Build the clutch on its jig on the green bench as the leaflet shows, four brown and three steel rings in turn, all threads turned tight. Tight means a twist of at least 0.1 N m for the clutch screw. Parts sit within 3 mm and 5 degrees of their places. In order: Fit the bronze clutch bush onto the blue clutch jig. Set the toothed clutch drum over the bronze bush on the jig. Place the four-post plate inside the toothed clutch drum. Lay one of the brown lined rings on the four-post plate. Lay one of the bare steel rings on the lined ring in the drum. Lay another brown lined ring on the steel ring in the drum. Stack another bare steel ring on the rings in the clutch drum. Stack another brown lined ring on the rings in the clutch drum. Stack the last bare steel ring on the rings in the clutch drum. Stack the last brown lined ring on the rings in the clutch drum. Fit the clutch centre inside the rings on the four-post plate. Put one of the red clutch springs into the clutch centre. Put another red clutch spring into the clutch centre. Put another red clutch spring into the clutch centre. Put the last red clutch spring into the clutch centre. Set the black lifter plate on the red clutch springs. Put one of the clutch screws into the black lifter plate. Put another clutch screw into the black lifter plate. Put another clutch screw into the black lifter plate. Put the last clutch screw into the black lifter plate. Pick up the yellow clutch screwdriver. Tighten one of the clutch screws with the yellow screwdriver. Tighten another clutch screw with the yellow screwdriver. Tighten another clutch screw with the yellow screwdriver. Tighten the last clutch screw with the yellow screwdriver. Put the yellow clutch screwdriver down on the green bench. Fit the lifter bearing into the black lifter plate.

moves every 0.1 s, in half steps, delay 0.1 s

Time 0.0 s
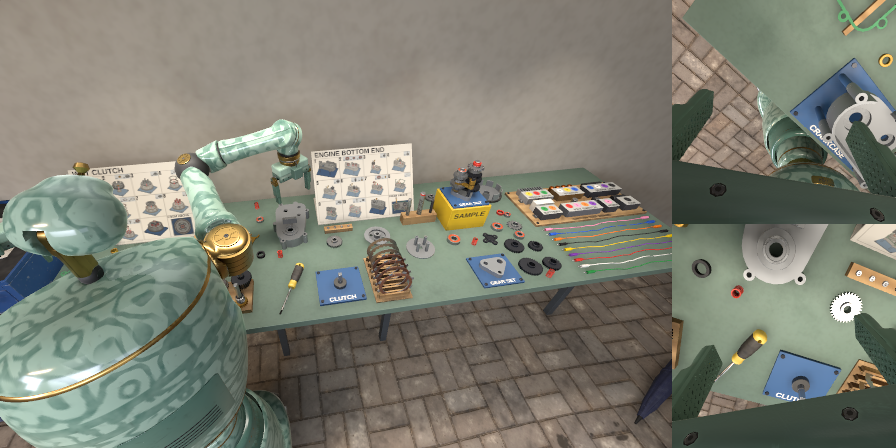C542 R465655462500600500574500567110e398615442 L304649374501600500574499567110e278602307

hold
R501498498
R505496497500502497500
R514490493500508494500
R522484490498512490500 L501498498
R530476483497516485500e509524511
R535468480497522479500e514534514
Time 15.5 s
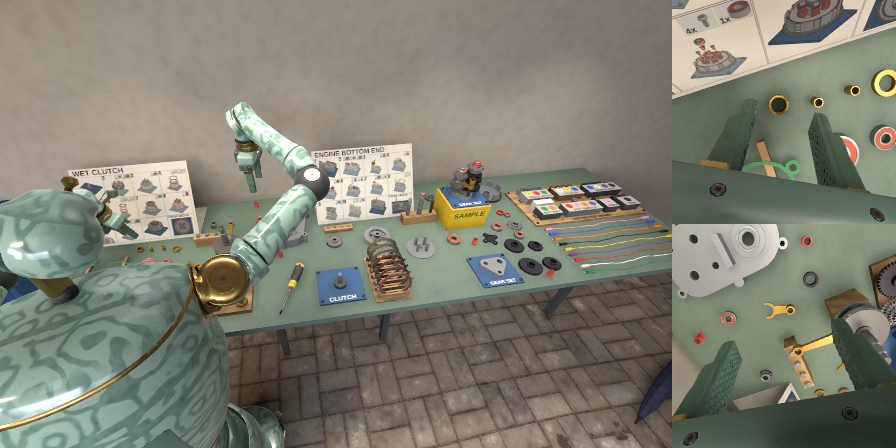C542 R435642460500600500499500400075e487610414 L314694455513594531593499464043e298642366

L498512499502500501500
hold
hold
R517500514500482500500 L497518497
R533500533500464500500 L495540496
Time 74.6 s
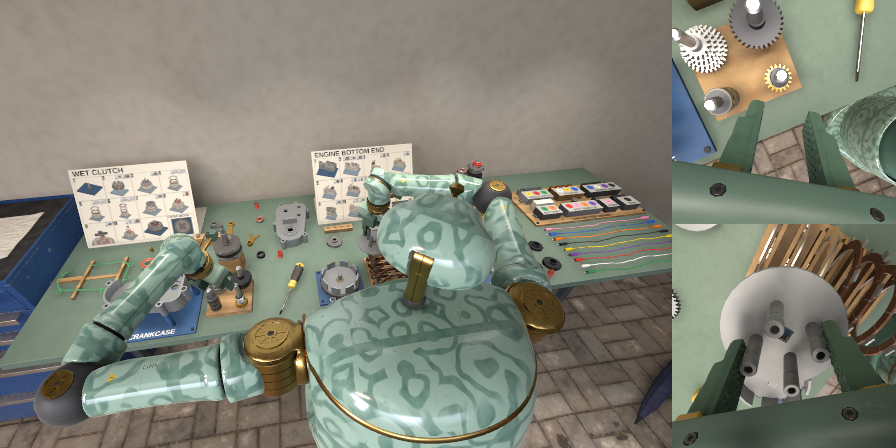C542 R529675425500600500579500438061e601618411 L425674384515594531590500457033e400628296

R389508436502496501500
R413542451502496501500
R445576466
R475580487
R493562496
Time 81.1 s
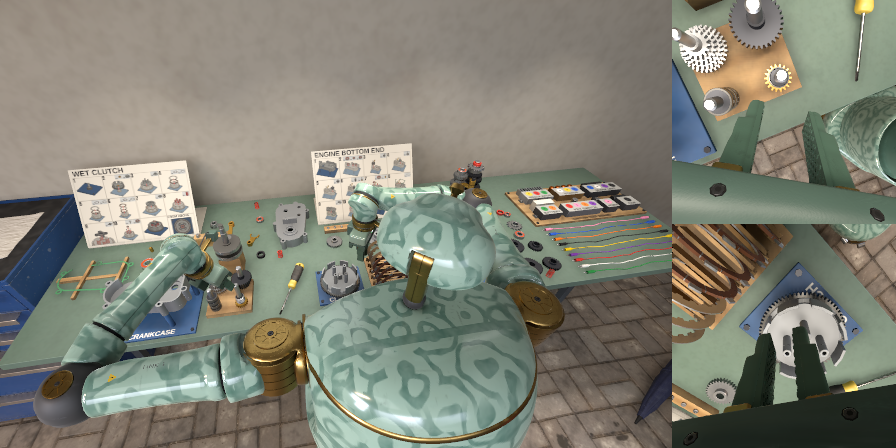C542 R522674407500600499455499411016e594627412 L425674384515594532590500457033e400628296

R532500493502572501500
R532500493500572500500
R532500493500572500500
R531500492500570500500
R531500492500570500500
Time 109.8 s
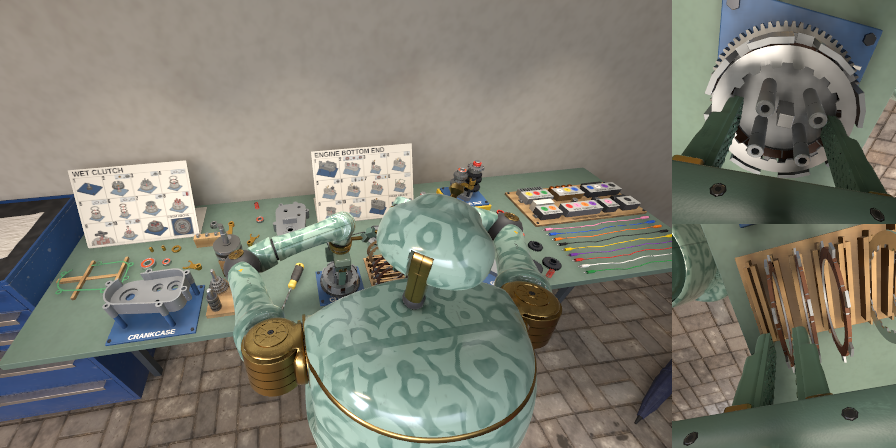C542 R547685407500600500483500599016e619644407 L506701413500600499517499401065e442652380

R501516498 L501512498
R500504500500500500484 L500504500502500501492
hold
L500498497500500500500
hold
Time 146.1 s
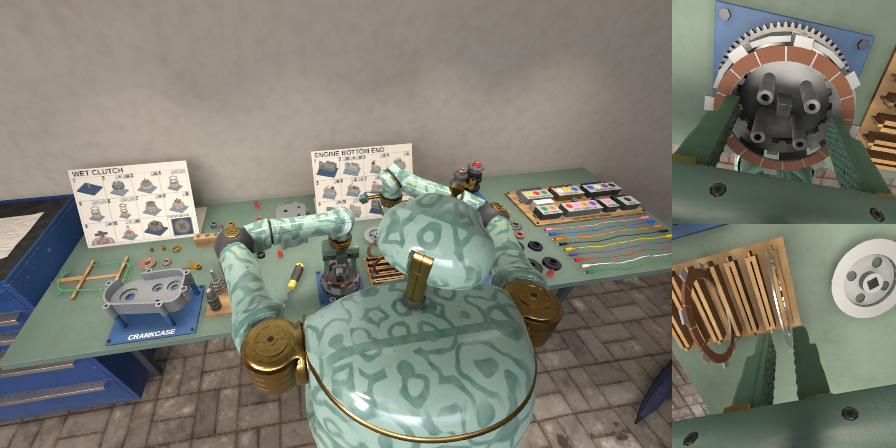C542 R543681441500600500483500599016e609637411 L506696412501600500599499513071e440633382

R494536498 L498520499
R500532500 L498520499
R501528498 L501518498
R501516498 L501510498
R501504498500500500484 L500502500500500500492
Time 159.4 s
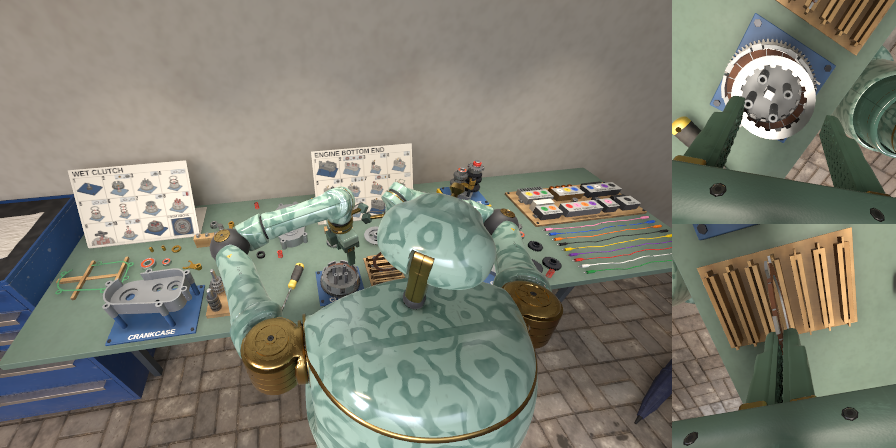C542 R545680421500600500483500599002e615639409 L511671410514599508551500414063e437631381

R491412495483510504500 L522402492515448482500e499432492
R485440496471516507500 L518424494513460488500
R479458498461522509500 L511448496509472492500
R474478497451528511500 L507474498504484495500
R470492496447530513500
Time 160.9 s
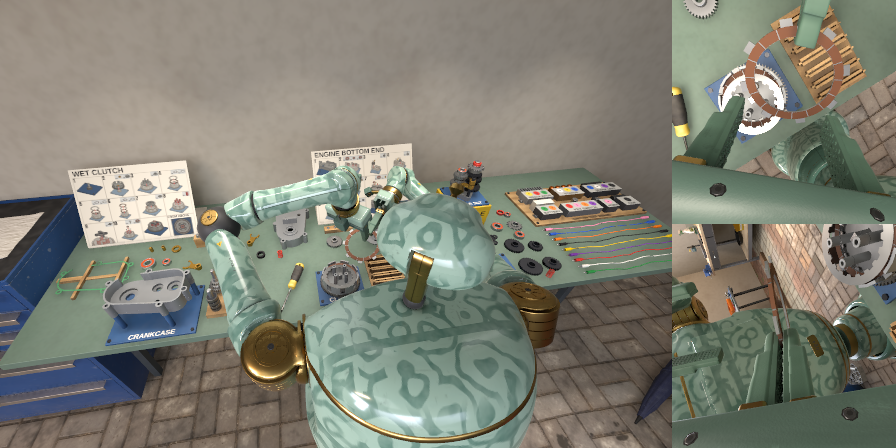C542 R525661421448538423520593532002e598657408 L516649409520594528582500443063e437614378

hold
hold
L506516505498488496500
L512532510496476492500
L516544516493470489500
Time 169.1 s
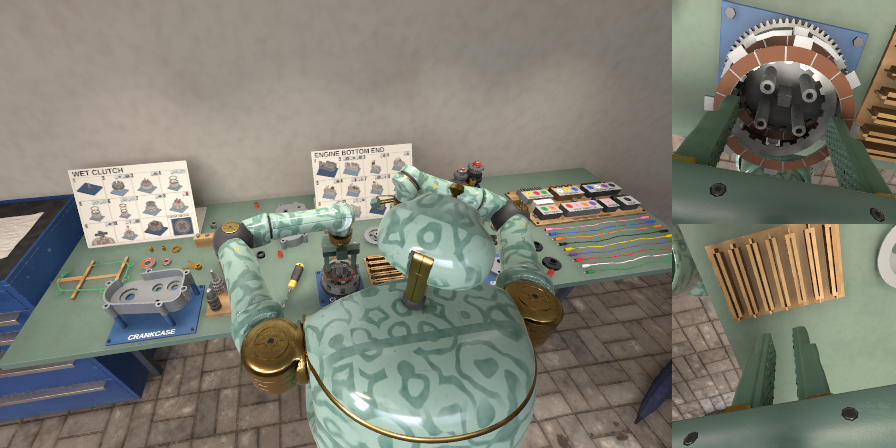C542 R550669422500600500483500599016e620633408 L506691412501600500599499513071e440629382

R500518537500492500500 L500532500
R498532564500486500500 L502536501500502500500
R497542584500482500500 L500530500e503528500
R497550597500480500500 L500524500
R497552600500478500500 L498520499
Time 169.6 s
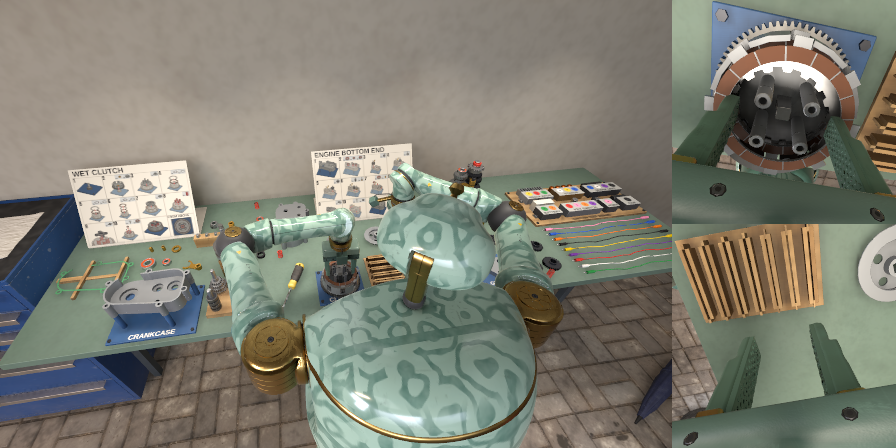C542 R550675433500600500474500597042e617634409 L506697413501600499599499512071e440634383

R497550597501478498500 L500520500
R496546591503480500500 L500520500500500500492
R498536571503484500500
R498522548502490501500 L502510501
R498508524 L501490498
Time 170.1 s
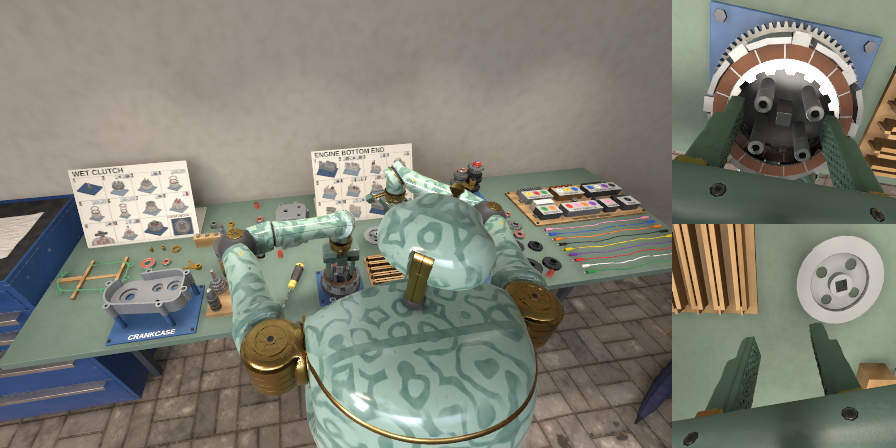C542 R549687456500600499458501591042e605636411 L506699413500600498599500512062e441635383

L495466496
L469444487
L440438475
L412452465
L394468458
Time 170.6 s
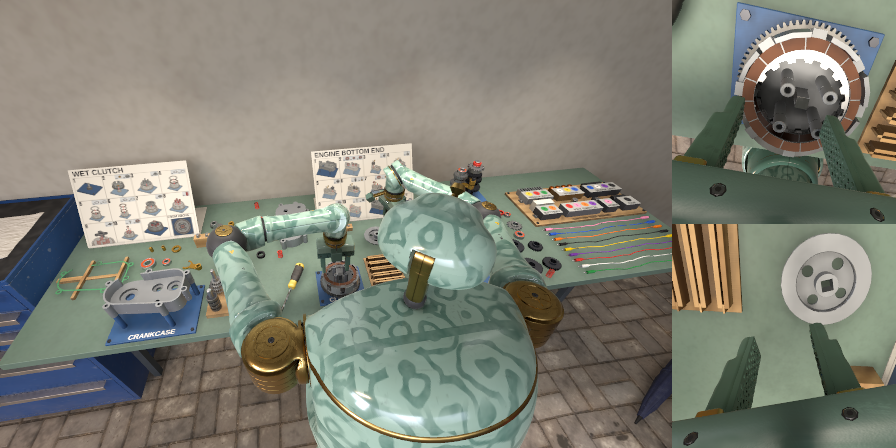C542 R549688460500600500456500590042e603637411 L500690410501600500599500512063e434629379

L387478454e408496417
L385478453500500500500e413502408
L384478452
L384478455
L384478455
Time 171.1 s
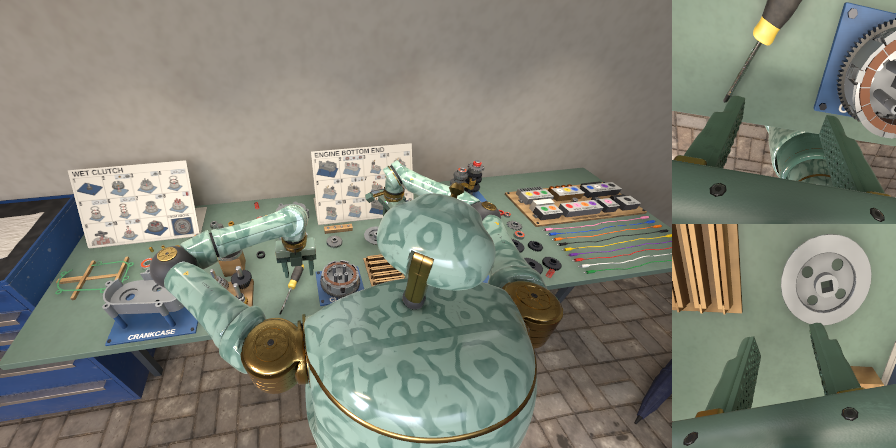C542 R549689460500600500456500590042e603637412 L472683399501600500599499512063e412627357

R501500498 L385480453
L384478452
L385478453
L388480456
L397482461
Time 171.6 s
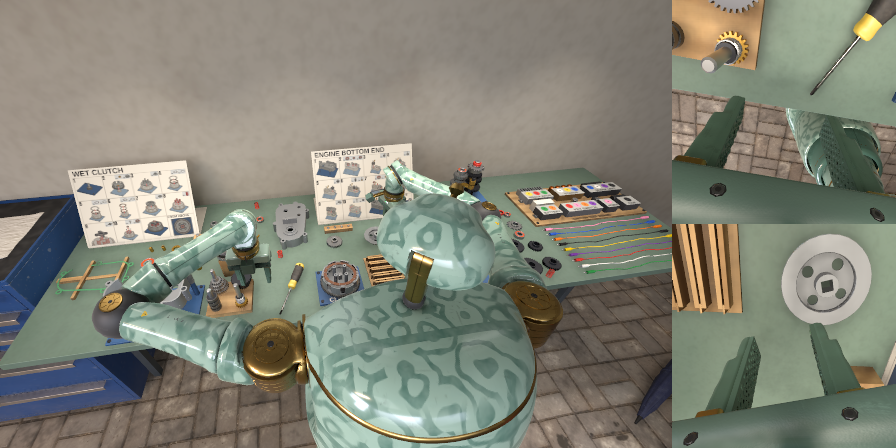C542 R549689460500600500456500590042e603637412 L442678388501600500599499512063e399628329

L421486467
L446490478
L472494490
L490496497499500502500
hold
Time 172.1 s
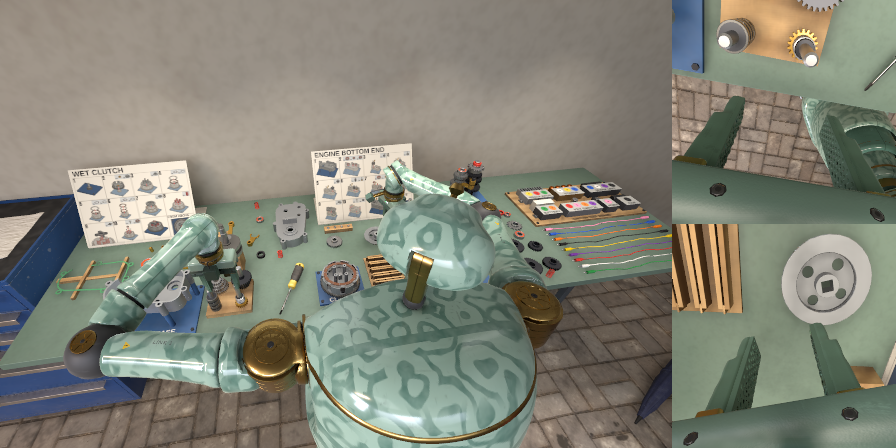C542 R549689460500600500456500590042e603637412 L424675382501600500599499512063e398629314

hold
L501500498
B503502499
B509504498
B515507497
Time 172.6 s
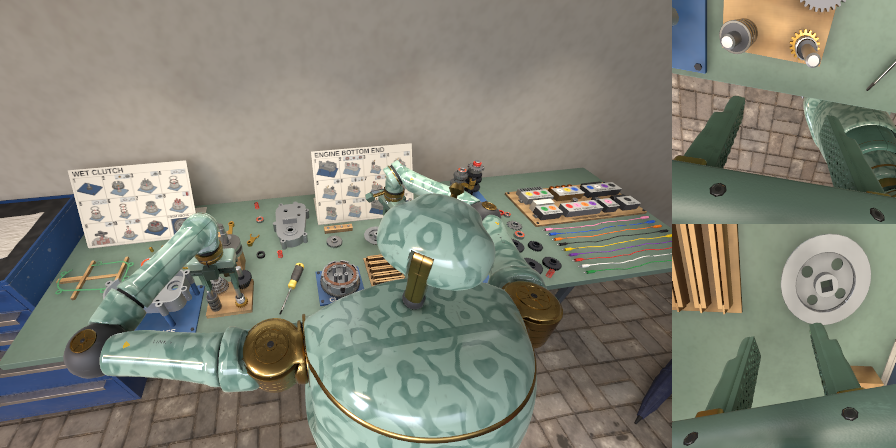C542 R548688460500600500456500590042e603637412 L424674382501600500599499512063e397629315

B519509496
B520510495
B518509495
B514507496
B509504498
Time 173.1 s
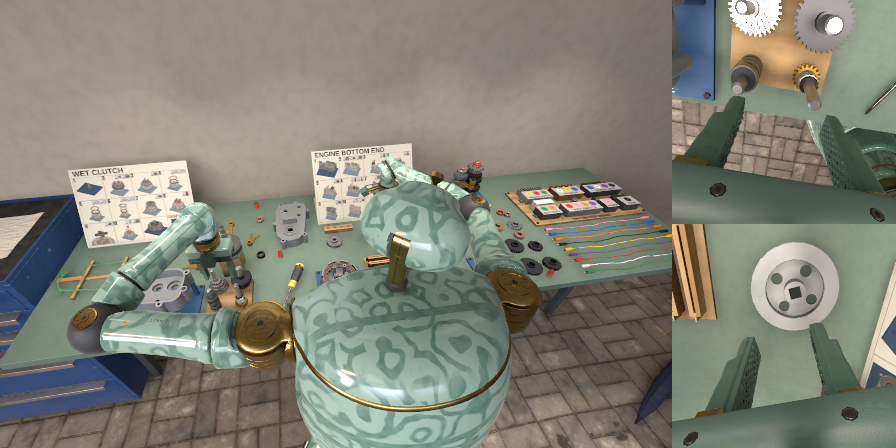C542 R545689469500600500458500591042e599637419 L419675393501600500599499510063e392629325

hold
hold
hold
hold
hold
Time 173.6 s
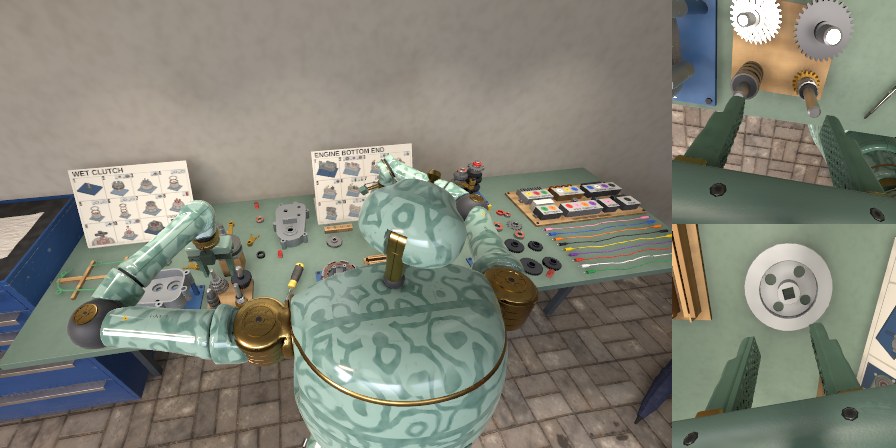C542 R544688470500600500458500591042e598637421 L418675394501600500599499510063e391629327

hold
hold
L525502505500512500491
L552506510500526500500
L587510518500542500500
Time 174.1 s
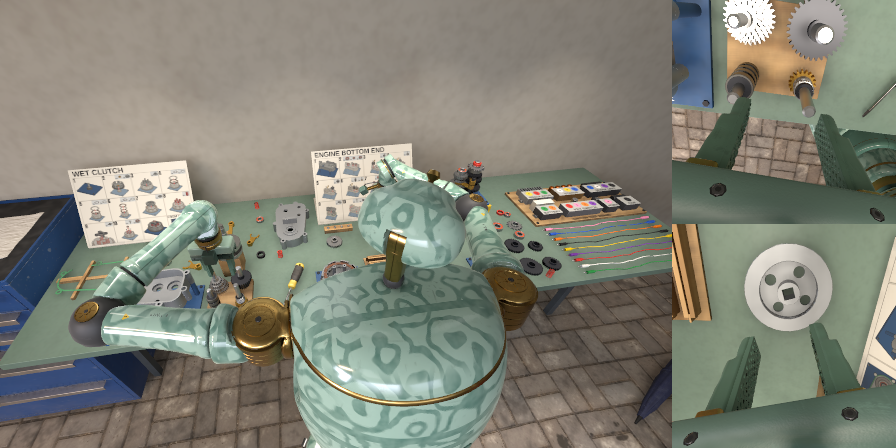C542 R544688470500600500458500591042e598637421 L421675395501600500600499505054e391629328

L610514525500554500500
L624516526500562500500
L629516527500564500500
L631516527500566500500
L629516527501564498500
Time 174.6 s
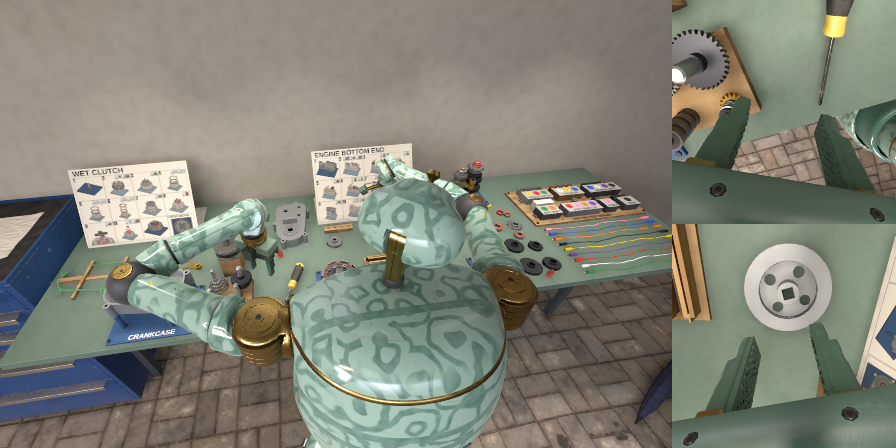C542 R544689470500600500458500591042e598637421 L451679401500600499590500456054e395629350

L631516527501564498500
L631516527501564498500
L632516530501566498500
L630516529501564498500
L629516527500564500500
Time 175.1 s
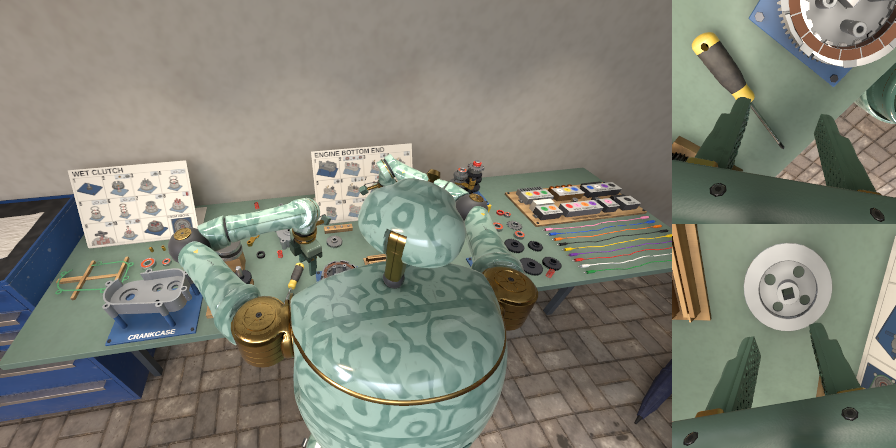C542 R544689470500600500458500591042e598637421 L484684408500600500550500414054e414632380

L617518525500558500500
L582524517501542498500
L543528508501522498500
L514520502501508498500
L504508501
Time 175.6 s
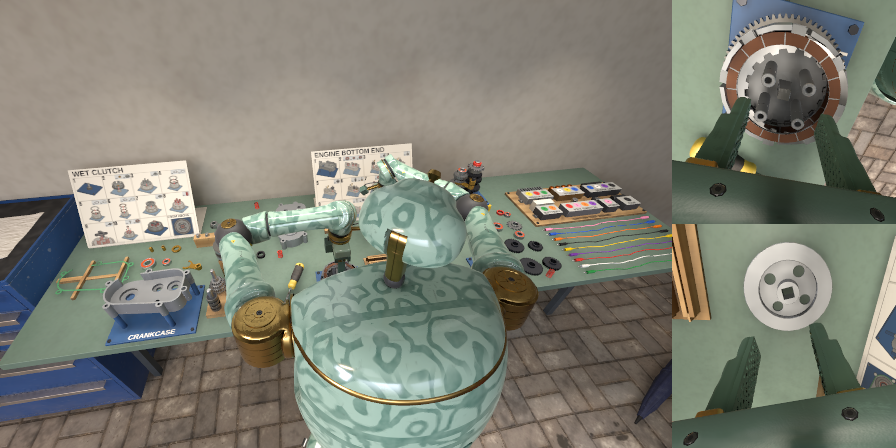C542 R544689470500600500458500591042e598637421 L506690412499600500515500401054e435638395

hold
hold
L498514499500500500494
L498530499
L501536498e500536494
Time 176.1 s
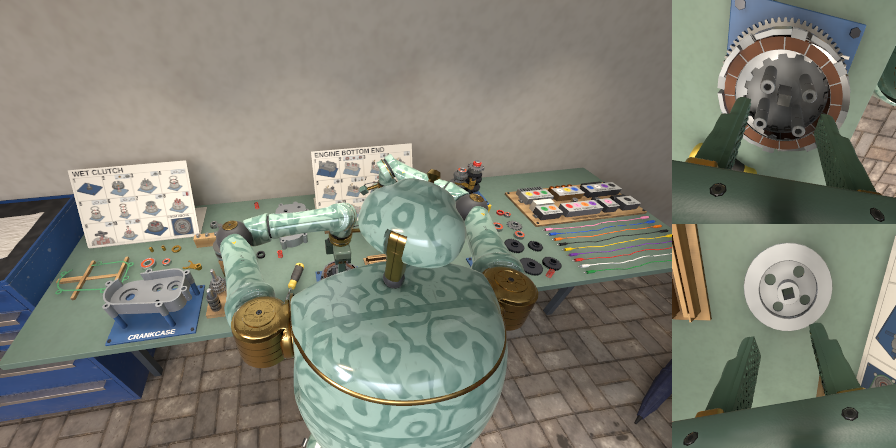C542 R544689470500600500458500591042e598637421 L506692412500600500515500401048e435639395

L501528498
L501524498
L498522499
L500520500
L500518497
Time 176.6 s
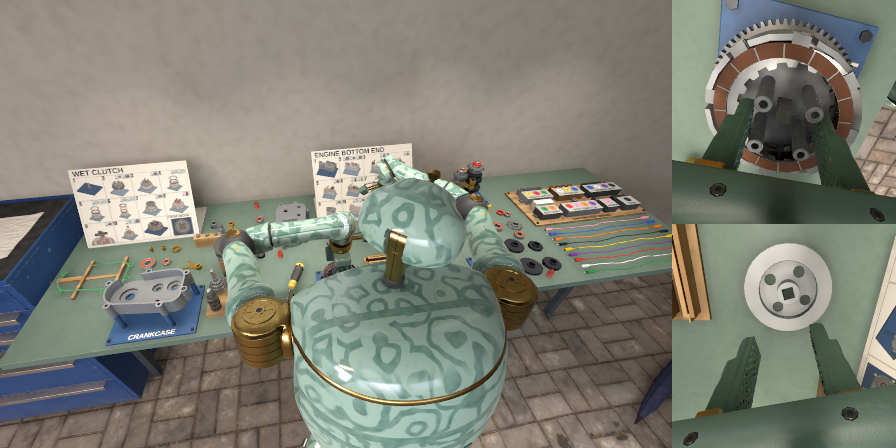C542 R544689470500600500458500591042e598637421 L506699412500600500515500401048e436646394

L501510498
hold
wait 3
L499498502
L500498503
L499500504
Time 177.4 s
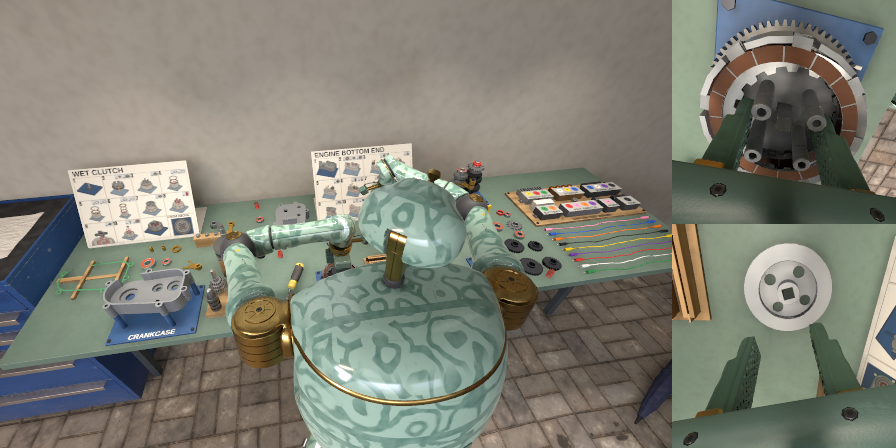C542 R544689470500600500458500591042e598637421 L506701412500600500515500401048e436648394

L500500503
L500500503
L502498504
L502498504
L500498503
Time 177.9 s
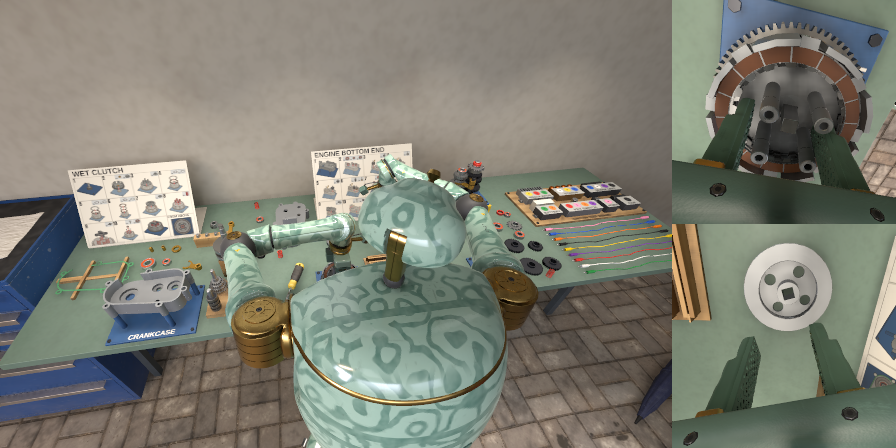C542 R544689470500600500458500591042e598637421 L506701413500600500515500401048e436648394

L500500503
L500500503
hold
hold
R494522500 L500496494
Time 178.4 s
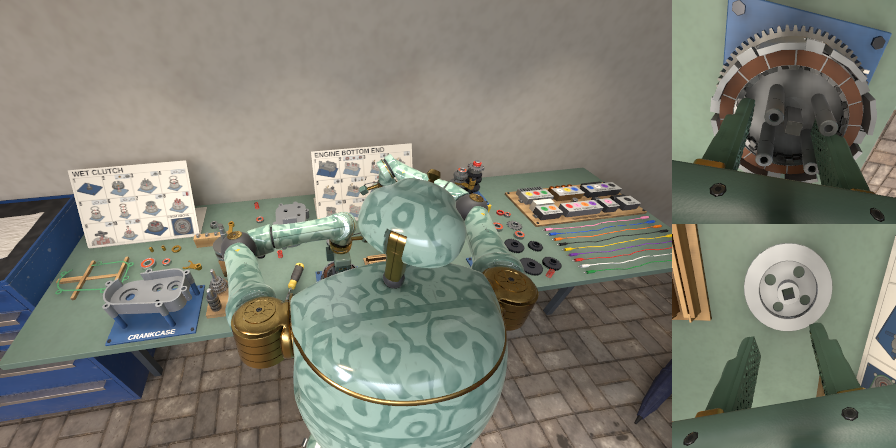C542 R544689470500600500458500591042e598637421 L506701414500600500515500401048e437648394

R489548501500498500500 L499492489501498498500
R486568501500496500500 L499486489
R485574503 L499476492
R486570501500498500500 L501462496
R492558501501498498500 L494452498500498500500
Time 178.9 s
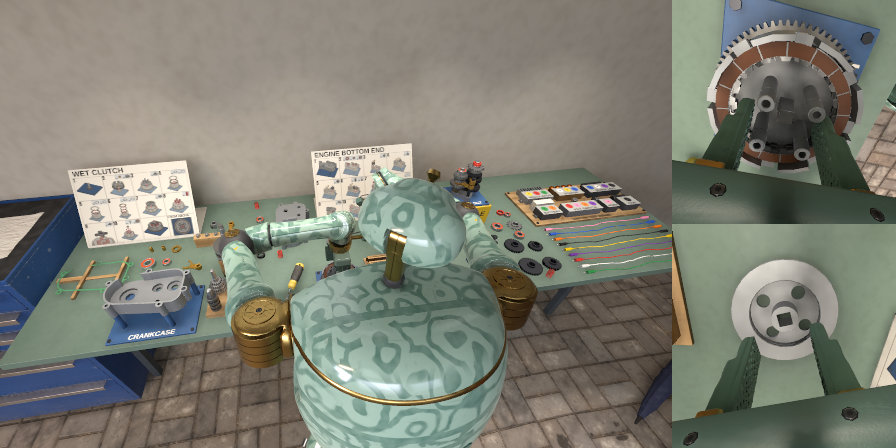C542 R541703470500600499456500590042e594644420 L506698412500600500516500401048e435646394

R496546499 L462448492500482500500
R498536499 L425452484500462500500e432458466
R498520499 L397464476500448500500e410466445
R500506500502500501529 L383474472500440500500e401470428
R501496498 L380480472499438502500e403474416
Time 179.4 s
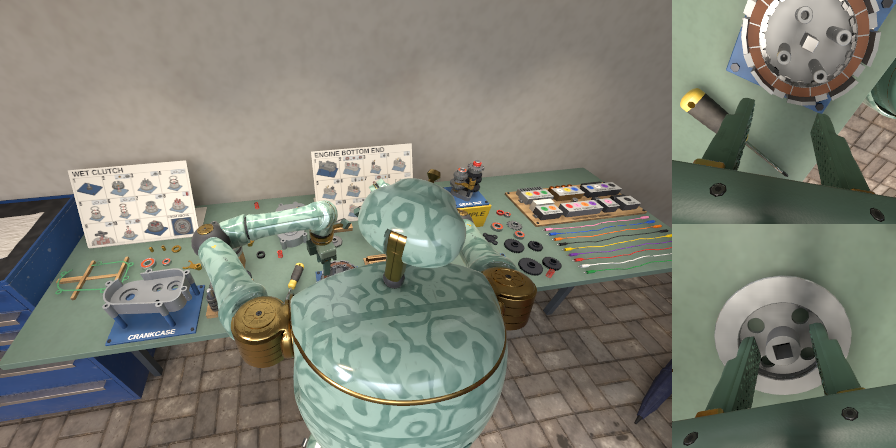C542 R540713470500600500456500590042e591650419 L490686409501600501543501410048e423636388

L378480471497436500500
L378480471498438499500
L378482471500438500500
R500496500 L377480472499436502500
R500494500 L380480472499438502500
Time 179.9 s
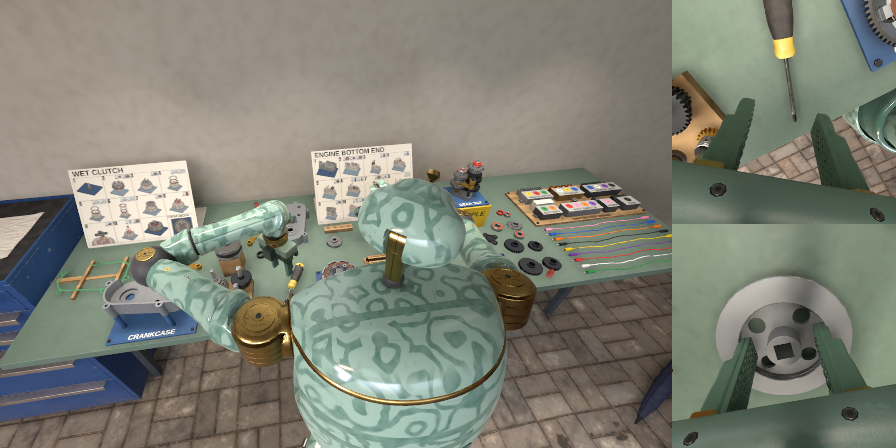C542 R540712470500600500456500590047e592650419 L459681402501600501584500446048e401630363

R500476500 L378482471499438502500
R500452497 L378482471499438502500
R500422497 L383482472499440502500
R498400493500496500500 L390482475499444502500
R483398473499484502500 L415486480499456502500
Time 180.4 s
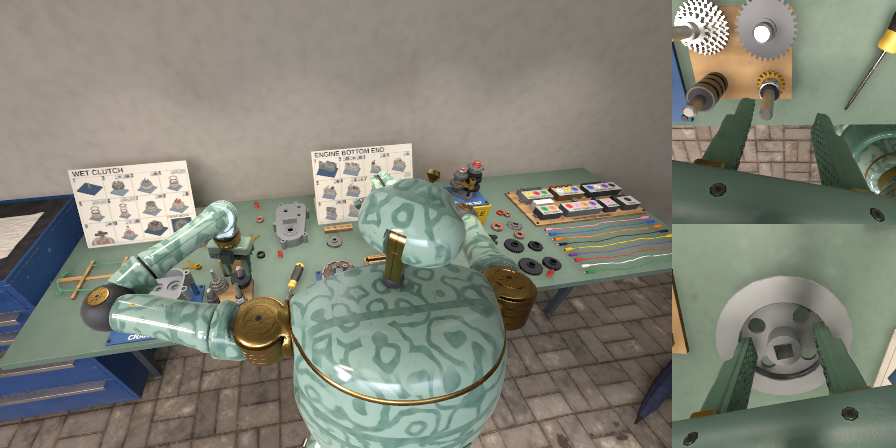C542 R540701470500600500455500590047e594645420 L428677396501600500600499497048e391629336

R467412449497470500500 L442492485499470502500
R452444426498456499500 L471496491500484500500
R442474407498444499500
R436494396498438499500
R434500395497438500500
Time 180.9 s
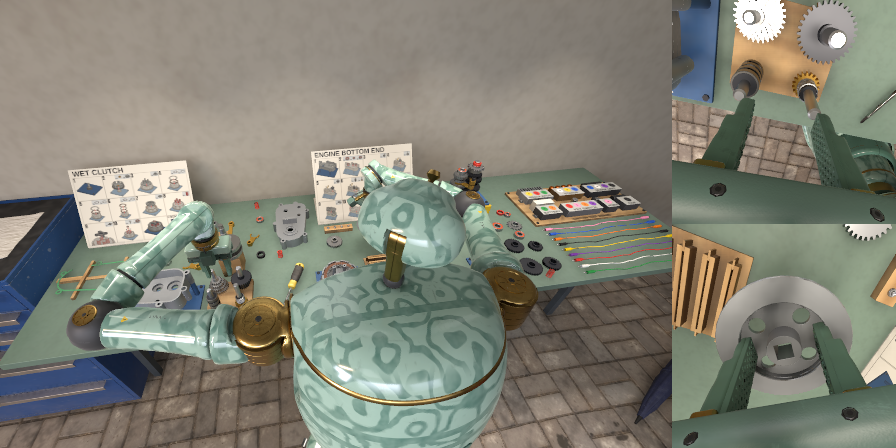C542 R530685453500600500427500568047e595635421 L418675394501600500599499516048e391629327

R434500395497438500500
R436500396498438499500e463506500
R436500396500436500500
R436500396499436502500
R439500399497440500500
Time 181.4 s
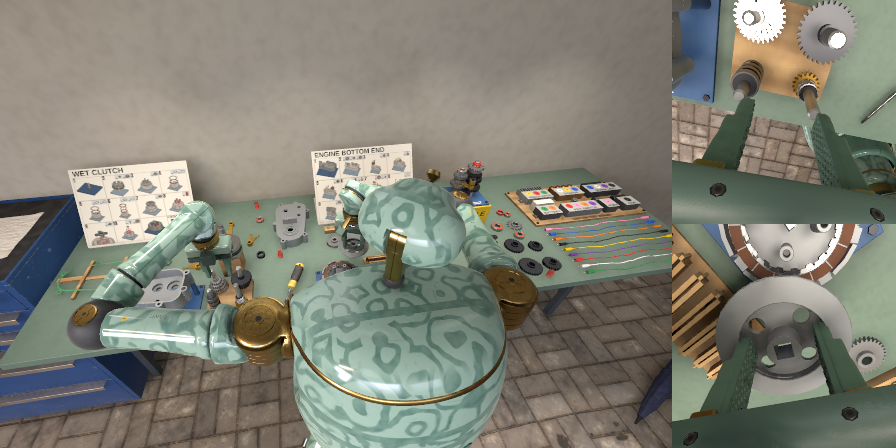C542 R513685426500600500402500518047e587635421 L418675394501600500599499516048e391629327

R444502408498446499500
R462512437498464499500
R482522469500482500500
R495518491
hold
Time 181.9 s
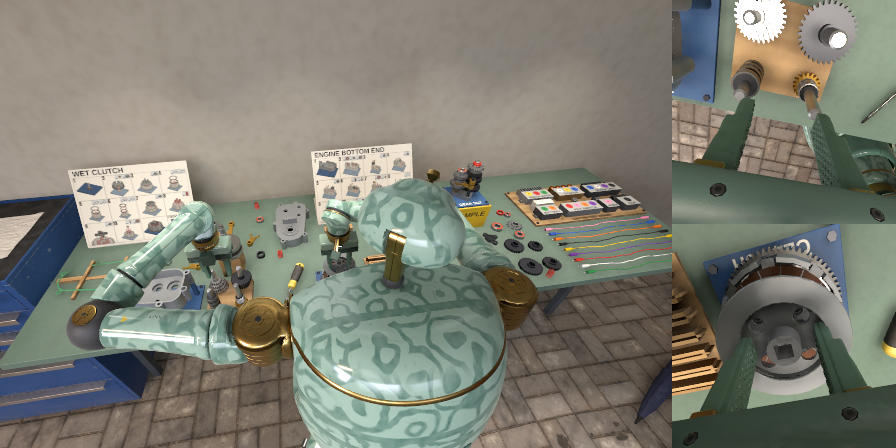C542 R504689410501600500401501485047e576635420 L418675394501600500599499516048e391629327

hold
hold
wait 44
R502500501502498501500
R503502503
R503504503503498503500
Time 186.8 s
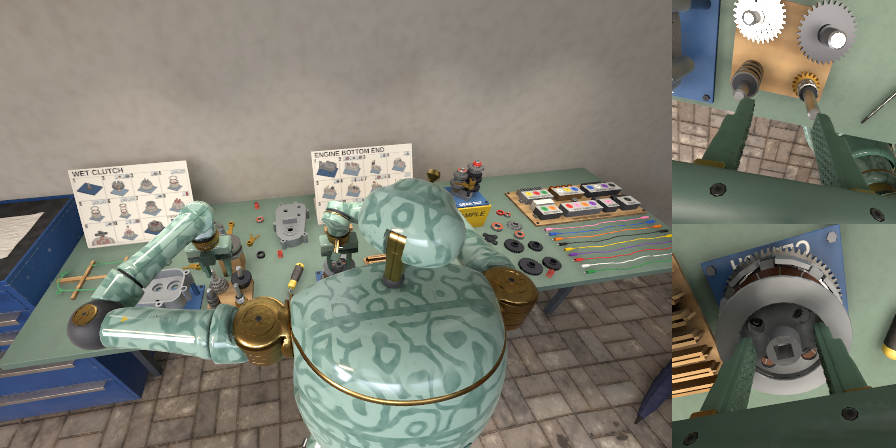C542 R504689410500600500401500485048e576636420 L418675394501600500599499516048e391629327

R503504503506498502500
R502506501
R502508501
R501510498
R501510498
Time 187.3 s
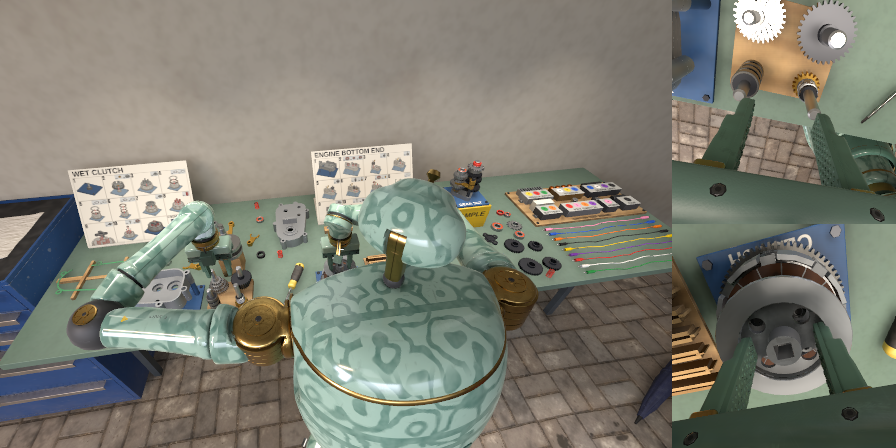C542 R504691410499600503401500483048e577637420 L418675394501600500599499516048e391629327

R501510498
R500510500
R500510500
R500510500
R500510500
